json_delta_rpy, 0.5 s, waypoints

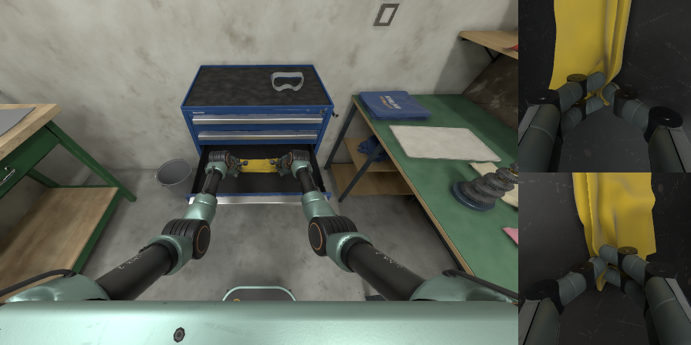R 705 -104 690, 49 21 -85, 87 -4 49, 0, tips 0 -7 146, 12 3 147, -12 5 147. L 699 109 689, 49 -18 -85, -87 -6 -49, 0, tips 0 6 146, 12 -7 148, -12 -7 147. Base. Head 0 52. Camera 130 0 1385, 62 0 -79, 0 -100 0

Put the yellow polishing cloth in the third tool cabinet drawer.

{"right": {"position": {"x": 0.0, "y": -1.9, "z": 4.1}, "rotation": {"roll": -0.2, "pitch": -0.1, "yaw": 0.0}, "thumb": {"thumb_x": 0.0, "thumb_y": -5.0, "thumb_z": -2.0}, "index": {"index_x": 0.0, "index_y": 9.0, "index_z": -1.0}, "middle": {"middle_x": 0.0, "middle_y": 8.0, "middle_z": -1.0}}, "left": {"position": {"x": 0.3, "y": 2.2, "z": 4.1}, "rotation": {"roll": 0.2, "pitch": 0.0, "yaw": 0.1}, "thumb": {"thumb_x": 0.0, "thumb_y": 5.0, "thumb_z": -2.0}, "index": {"index_x": 0.0, "index_y": -5.0, "index_z": -2.0}, "middle": {"middle_x": 0.0, "middle_y": -7.0, "middle_z": -1.0}}}
